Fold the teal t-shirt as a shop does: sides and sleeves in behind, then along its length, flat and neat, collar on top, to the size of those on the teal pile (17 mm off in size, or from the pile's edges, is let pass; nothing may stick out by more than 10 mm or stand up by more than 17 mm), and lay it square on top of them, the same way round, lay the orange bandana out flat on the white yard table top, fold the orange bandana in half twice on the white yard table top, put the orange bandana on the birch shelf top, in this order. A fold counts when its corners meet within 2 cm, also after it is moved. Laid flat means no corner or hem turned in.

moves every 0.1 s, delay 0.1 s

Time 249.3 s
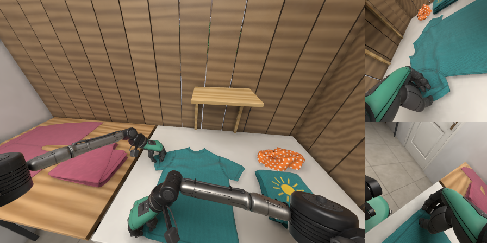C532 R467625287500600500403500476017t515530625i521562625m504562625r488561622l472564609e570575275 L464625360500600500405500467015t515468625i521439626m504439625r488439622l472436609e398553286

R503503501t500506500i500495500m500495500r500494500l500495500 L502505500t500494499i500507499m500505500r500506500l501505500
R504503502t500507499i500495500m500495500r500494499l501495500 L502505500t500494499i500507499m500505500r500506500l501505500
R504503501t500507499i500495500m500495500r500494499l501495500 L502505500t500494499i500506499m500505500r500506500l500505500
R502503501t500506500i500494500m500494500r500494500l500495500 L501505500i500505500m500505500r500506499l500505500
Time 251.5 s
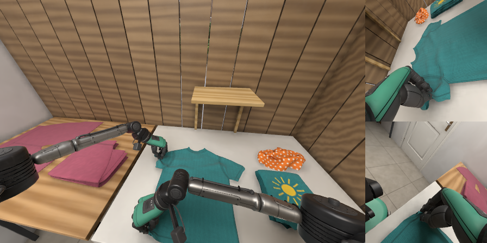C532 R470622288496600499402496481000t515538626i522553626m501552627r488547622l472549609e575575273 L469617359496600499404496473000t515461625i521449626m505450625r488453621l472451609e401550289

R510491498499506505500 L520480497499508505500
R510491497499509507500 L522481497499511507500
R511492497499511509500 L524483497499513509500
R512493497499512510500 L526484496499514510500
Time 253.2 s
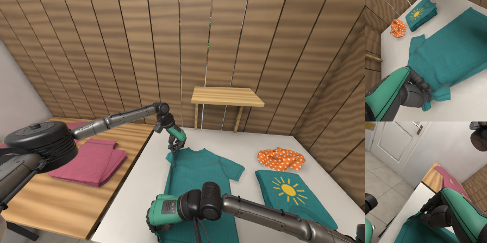C532 R478615286475597502404475507000t515539625i522553626m501553627r488547622l472549609e593578259 L487603357474597501404474505000t515461625i522449626m505450625r488453621l472451609e419543301

R510498498501506508500 L520498496502511508500e525491509
R513499497501508510500 L525498495502513511500
R514500497502509511500 L527501494502514512500
R514501497502509511500 L526504494503513512500
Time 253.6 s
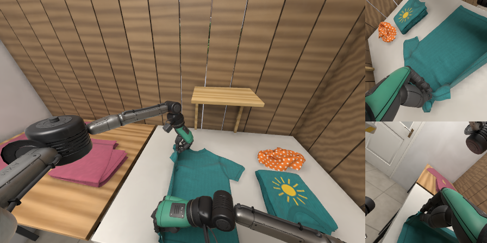C532 R482614285464593506408463515000t515539625i522553627m501553627r488547622l472549609e599579252 L495602355463593508409462519000t515460625i522449626m505450625r488453621l472451609e428540303

R513502497503508511500 L525507494504513512500
R513504497503508511500 L524511495505513512500
R513506497503508511500 L524514495505512511500
R512506497503508511500 L522516495505511510500
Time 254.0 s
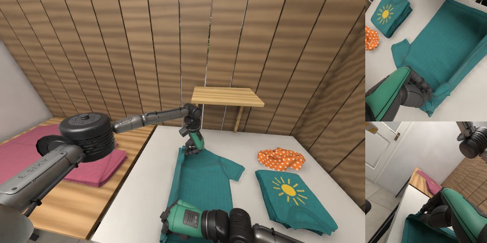C532 R487615284451586514417449523000t515539625i522553627m501553627r488547622l472549609e606579241 L505606354450584521422446532000t515460625i522449626m505450625r488453621l472451609e443540305

R511507497503508510500 L521518495505510509500
R510508497503507508500 L519518495504509509500
R509509497503506507500 L516518496504508508500
R508508498502506507500 L514516497504507506500
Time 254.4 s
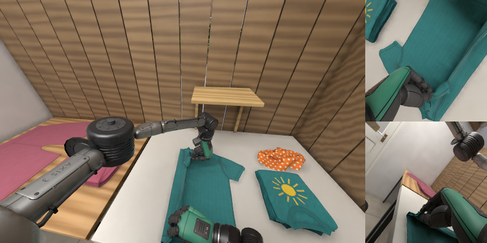C532 R491618284442578523427438529000t515539625i522553626m501553627r488547622l472549609e610577233 L513612352443576532434435538000t515460624i522449626m505450625r488453621l472451609e457542304

R506507499502505506500 L510514497503506504500
R503505498 L507509498502504503500
R501502499501501501500t506539478 L503505499
hold
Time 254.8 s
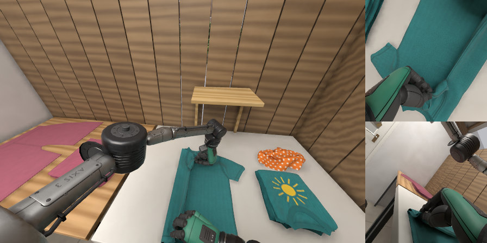C532 R493620283439574528433432531000t514543624i522553626m502549625r488547622l472549609e611577230 L516617352441571539441430540000t515460624i522449626m505450625r488453621l472451609e464545302

R500500500 L500500500501500500500
hold
hold
R501500499t506538479i496476488 L500501500t505462479
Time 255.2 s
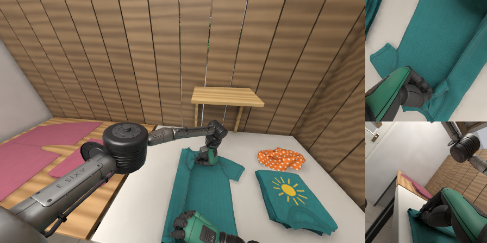C532 R493620283439573529433432531000t514544624i522553626m502549625r488547622l472549609e612577230 L517618352441570540442429539000t515460624i522449626m505450625r488453621l472451609e465545302

R502500499t504525488i497486494m503496497r500504500l499505501 L502501499t504474487i498513494m499503497r499495501l499495501
R503501499t502501497i499503499m502507499r498513500l499514501 L503502499t501497497i499497499m499492500r499486501l499489501e503507498
R504500499t501485500i499507498m501513500r500516500l499516501 L503501499t500511500i499487500m499485501r500483500l500485500e503508498
R504500499t501482500i500511498m501514500r501512500l500510499 L502501500t501514501i500484501m500486501l500488500e503507498
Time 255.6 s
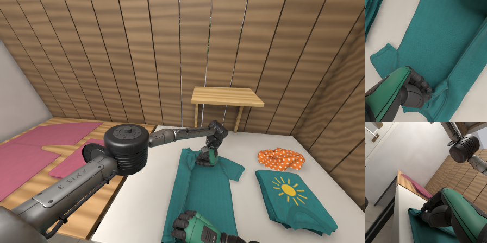C532 R494621283439574529433432531000t515544623i521557627m503554625r487554622l471558610e612576230 L517618352441571540441429539000t514459623i521446626m504445625r487444622l471444610e466546301

R503499499t500482501i500511499m501512501r501508500l501505499 L503500500500500500500t501515501i500487499r501493500l501494499e503505498
R503500499t500493500i500506500m501505500l501504499 L503500499t500506501i500496500m500497500l501495499e503505498
R503500499t500499500m500501500 L503499499t500501500i500501499r500499500e503504498
R504499499i500498501 L503498499m500501500l500498500
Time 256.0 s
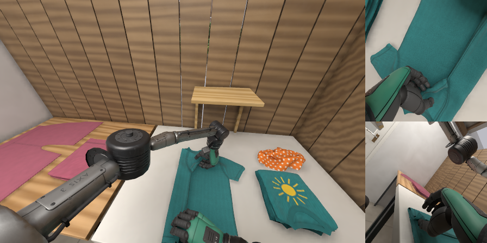C532 R495620283439573529433432531025t515526624i521567625m504567625r488565622l472566609e613574230 L518618351441571539441429540025t515473624i521433625m504434625r488434622l472433609e467549301

R504499499m500499500 L503499499i500501500
R503499499i500499500 L503498499
R502499499 L503498500
R502499499
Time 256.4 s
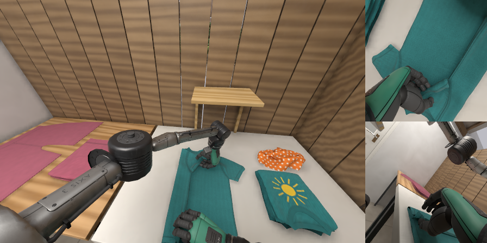C532 R497620282439573529433432531023t515528624i521565625m504566625r488566622l472568609e614572231 L520618351441571540441429540022t515472624i521435625m504435625r487434622l472432609e468549300

hold
hold
hold
R499500500499500497500 L500500499498500497500
R499500500497499494500 L499501500496499494500
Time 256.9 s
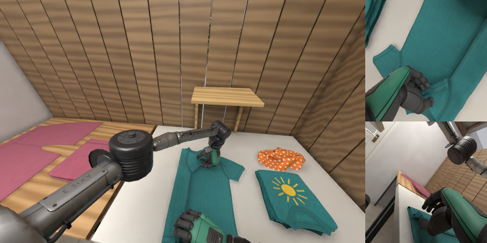C532 R497620282439574529433432531023t515528624i521565625m504566625r488566622l472568609e615572231 L520618351441571539441429540022t515472624i521435626m504435625r487434622l472432609e468549300

R498500500495498490500 L499501500494498490500
R498500500494497487500 L499501501492498488500
R499500500494497484500 L500501500491498486500
R500500501494497484500 L500502501490498485500
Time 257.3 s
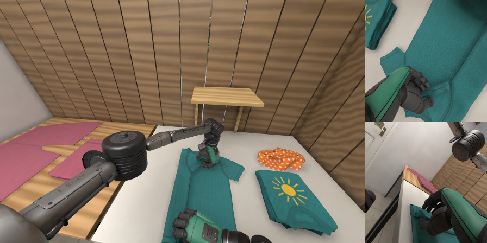C532 R497621282450584521423446533023t515528624i521565625m504566625r488566622l472568609e612576226 L520619351452582531431442544022t515472624i521435626m504435625r487434622l472432609e464550301

R500500501493497484500 L501502500491497485500
R501501500494497485500 L502502500491497486500
R502500499495497487500 L504502498492497488500
R505500498496498489500 L506502496493497489500
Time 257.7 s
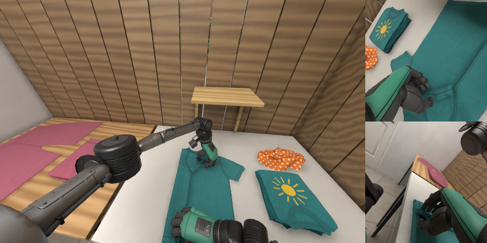C532 R498622281469594512412466533023t515528624i521565625m504566625r488566622l472568609e608581228 L522620350469593519420464548022t515472624i521435626m504435625r487434622l472432609e458554301

R507500497496498491500 L508502494495496490500
R508501497497498491500 L509501494495496490500
R509500497498498493500 L510500494495495491500
R510499497498499494500 L510500494496494492500
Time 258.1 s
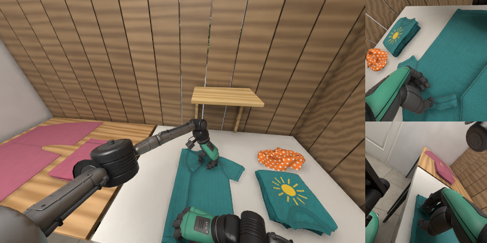C532 R501622280481598507408480532023t515528624i521565625m504566625r488566622l472568609e607581232 L526621348482598510413479545022t515472624i521435626m504435625r487434622l472432609e456557301

R513497497498500496500 L511499494497493493500
R515496497499500497500 L511498493497493493500
R517495498499501498500 L511496492497492493500
R518494499499503499500 L510496492498492494500e487504500
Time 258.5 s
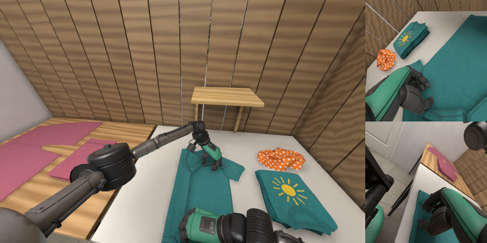C532 R507621279486599505407485532023t515528624i521565625m504566625r488566622l472568609e610578231 L530620345491600504408490538022t515472624i521435626m504435625r487434622l472432609e453560300

R521491502500505499500 L509494491498491496500
R524488504500506500500 L508491490499489497500
R528485509500506500500 L507487487499488497500
R529483512500506500500 L506486486500489497500
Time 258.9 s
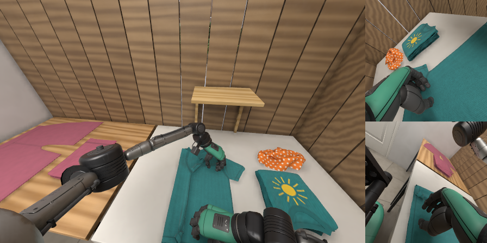C532 R516617280487599505409486539023t515528624i521565625m504566625r488566622l472568609e616571228 L534617341496600501403496524022t515472624i521435626m504435625r487434622l472432609e448561300

R529482515500506500500 L505483486500490498500
R528482515500506500500 L504484488500491498500
R523486512500505500500 L503486490499493499500
R517489509500503499500 L502490493499495499500
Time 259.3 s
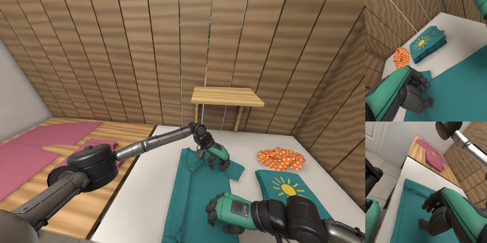C532 R527609286487599507413486546023t515528624i521565625m504566625r488566622l472568609e622560224 L536611336499600500401499511022t515472624i521435626m504435625r487434622l472432609e441561300

R509494505 L501494496
hold
L500500500500500500500
hold
hold
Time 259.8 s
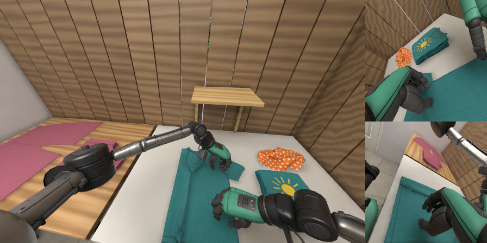C532 R530607288488599507413486548023t515528624i521565625m504566625r488566622l472568609e623556223 L537609335500600500400500507022t515472624i521435626m504435625r487434622l472432609e439560300

R504500502500501500500 L496499503500501500500
R509499506 L492499507501503501500
R515498511499502499500 L486500513501505502500
R519498515499502499500 L483500517501507503500
R524499520499503498500 L479500521501508504500
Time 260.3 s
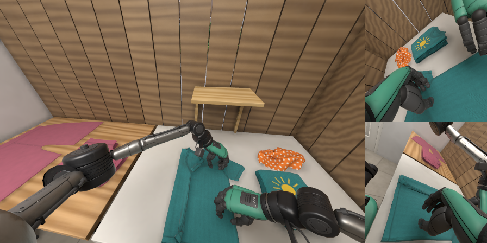C532 R534607290489599507414487549023t515528624i521565625m504566625r488566622l472568609e624554222 L534609337499600501401499511022t515472624i521435626m504435625r487434622l472432609e439560300

R527499523499503498500 L478499521501510504500
R528498526498504498500 L477499521502510504500
R527498528498504498500 L478500521502510504500
R525500529498504498500 L478501520502510504500e508489505
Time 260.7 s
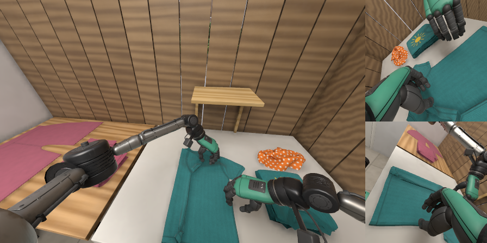C532 R544606299491599505416490553023t515528624i521565625m504566625r488566622l472568609e624552223 L525609346494600503403493524022t515472624i521435626m504435625r487434622l472432609e440558301

R524500530499504498500 L478503520501510505500
R522500530499504497500 L477506520502510505500
R520500531499504497500 L478511518501510504500
R518502532499503497500 L481513515502510504500
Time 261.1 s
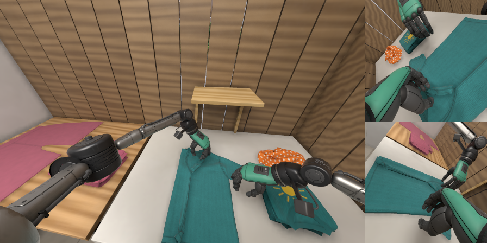C532 R554606311494600503419493558023t515528624i521565625m504566625r488566622l472568609e623555227 L515610354488599506408487537022t515472624i521435626m504435625r487434622l472432609e444554303

R517503533499503498500 L486514511502510504500
R516505533499504498500 L492514506502510505500
R515507532499504498500 L497513502501510504500
R512508529499503498500 L499512500501509504500
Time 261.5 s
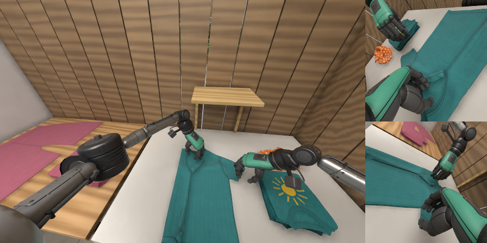C532 R561607324497600501422497562023t515528624i521565625m504566625r488566622l472568609e619560235 L509616359484598510415481549022t515472624i521435626m504435625r487434622l472432609e450554303

R509506525499503498500 L500511500501507503500
R506505520 L500509500501505502500
R504503514 L500506500501504502500
R502502507501501499500
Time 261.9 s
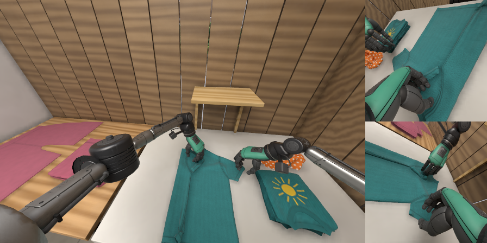C532 R565610334499600499424500565023t515528624i521565625m504566625r488566622l472568609e615564243 L509621359481597513421477557022t515472624i521435626m504435625r487434622l472432609e457554302

R501500502
L500500499
hold
hold
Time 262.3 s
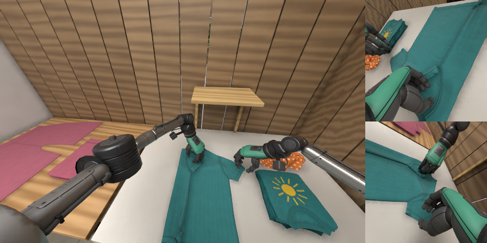C532 R566611337500600500425500566023t515528624i521565625m504566625r488566622l472568609e614564244 L509621359480597514423476559022t515472624i521435626m504435625r487434622l472432609e458554302

L501500499
L504500497
L506499495
L508499493
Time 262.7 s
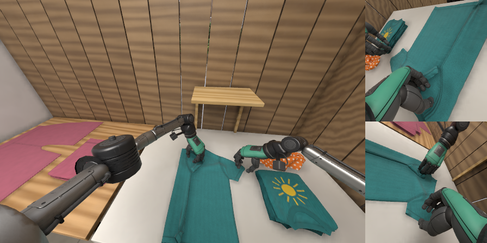C532 R566611336500600500425500566023t515528624i521565625m504566625r488566622l472568609e614564244 L510622359480597514423476559022t515472624i521435626m504435625r487434622l472432609e458554301

L509500492
L511500491
L511500491
L511499491
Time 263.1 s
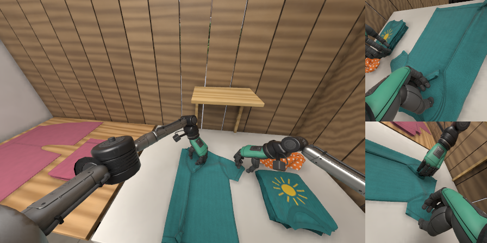C532 R566611336500600500425500566023t515528624i521565625m504566625r488566622l472568609e614564244 L513622356480597514423476559022t515472624i521435626m504435625r487434622l472432609e457555301

L510499492
L509499492
L507500494
L505500496
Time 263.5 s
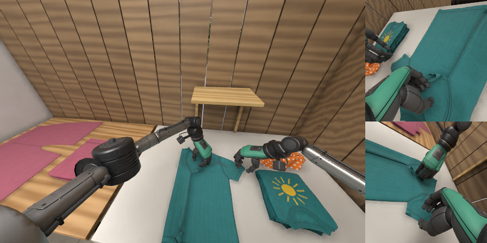C532 R566611336500600500425500566023t515528624i521565625m504566625r488566622l472568609e614564244 L517621353480597514423476559022t515472624i521435626m504435625r487434622l472432609e457556301

L503500498
hold
hold
hold
Rt500499500i500502500m500501500r500502500l500502500 L500497499500500499500t500501500i500499500m500498500r500498500l500498500
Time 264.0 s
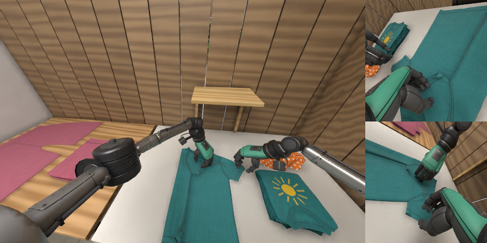C532 R566611336500600500425500566023t515528624i521565625m504566625r488566622l472568609e614564244 L519622352480597514423476559022t515472624i521435626m504435625r487434622l472432609e457556301

L501494499
L502490498499499499500
L503487498499499498500
L505485496499499498500
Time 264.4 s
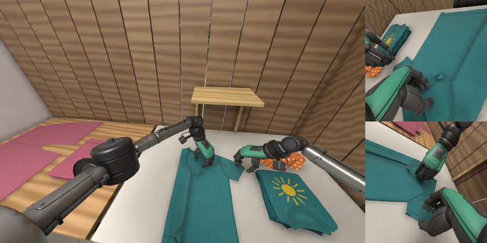C532 R566611336500600500425500566025t515527624i521567625m504566625r488567622l472570609e614564244 L520619351482597514422477558025t515473624i521434626m504433625r487432622l472431609e456555301

L507486493498499498500e494494502
Re501497501 L509488487498499498500
L509491480498499498500
L511492468498499497500
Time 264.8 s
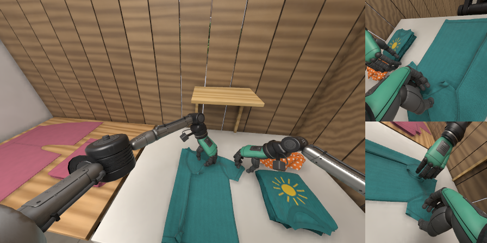C532 R566611336500600500425500566025t515527624i521567625m504567625r488567622l472570609e614564244 L523614347484598511421481558025t515473624i521434626m504433625r487432622l472431609e454554302

L512493458498499497500
L513494451498499497500
L514495447498499498500
R500501501 L513496446498499498500e483507497
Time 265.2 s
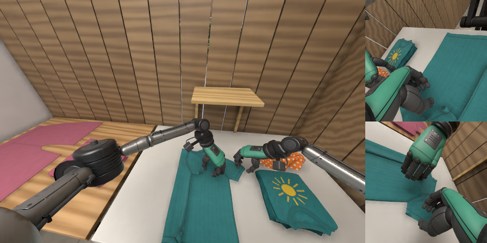C532 R566611336500600500425500566025t515527624i521567625m504567625r488567622l472570609e615564244 L528611330488599509419485557025t515473624i521434626m504433625r487432622l472431609e445557302

R500502501 L512497446498499497500e485506497
R499504502 L509499448497499497500
R499505502 L508501448497499497500
R499507503 L507504447498499498500
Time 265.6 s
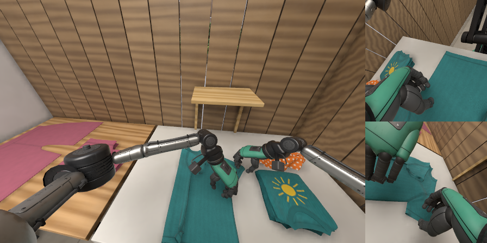C532 R566612337500600500425500566025t515527624i521567625m504567625r488567622l472570609e614564245 L532610309491599507418489556025t515473624i521434626m504433625r487432622l472431609e439560300

R500507504 L507505445498499498500
R500508504 L507507446498499498500
R499507503 L505508450498499497500e498510495
R499508503 L505509458498499497500
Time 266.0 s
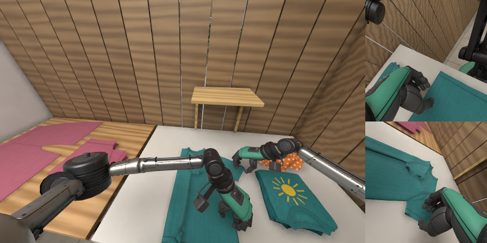C532 R566615339500600500425500566025t515527624i521567625m504567625r488567622l472570609e613565246 L536613287494600504417493555025t515473624i521434626m504433625r487432622l472431609e437565298

R499507504 L504510466498499497500
R499508504 L504510477498499498500
R500507504 L503510488498499498500
R500507503 L502510495498499498500
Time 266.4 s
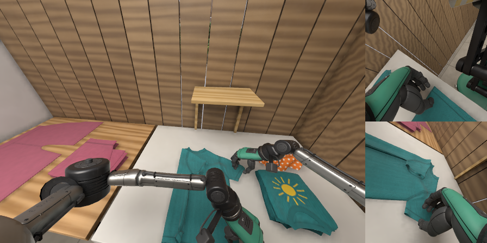C532 R565618340500600500425500566025t515527624i521567625m504567625r488567622l472570609e612567247 L538617275497600502416497554025t515473624i521434626m504433625r487432622l472431609e436569296

R499506503 L500510497
R499505502 L500507498499500499500
R500503501 L500505499500500499500
hold
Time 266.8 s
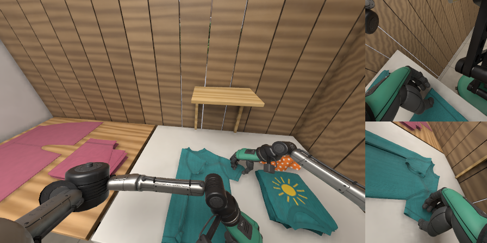C532 R565621341500600500425500566025t515527624i521567625m504567625r488567622l472570609e610568248 L538620273499600500415499553025t515473624i521434626m504433625r487432622l472431609e436572294

R500500500 L500501500
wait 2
R499502500 L500502501
R499505500 L501505502
R499508500 L501508502
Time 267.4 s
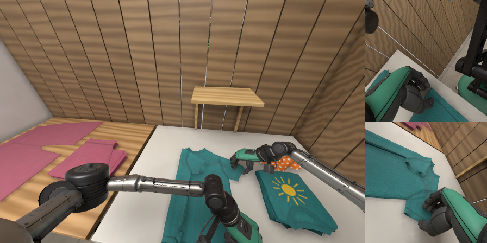C532 R565621341500600500425500566025t515527624i521567625m504567625r488567622l472570609e610568248 L538621274500600500415500553025t515473624i521434626m504433625r487432622l472431609e436572294

R500509501 L501509503
R500508501 L501508502
R499507501 L500507502
L500504501
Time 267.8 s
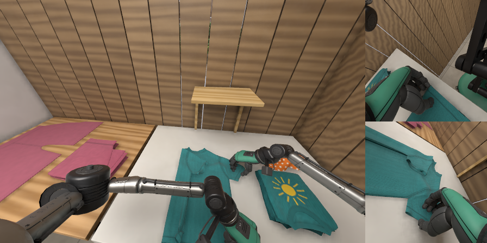C532 R565625342500600500425500566025t515527624i521567625m504566625r488567622l472570609e609569248 L538624275500600500415500553025t515473624i521434626m504433625r487432622l472431609e436573293

hold
Rm500502501
hold
Ri500502501
Rt500507499i500499500m500499500r500495500l500495500 L499502501t500496500i500505500m500505500r500505500l500505500
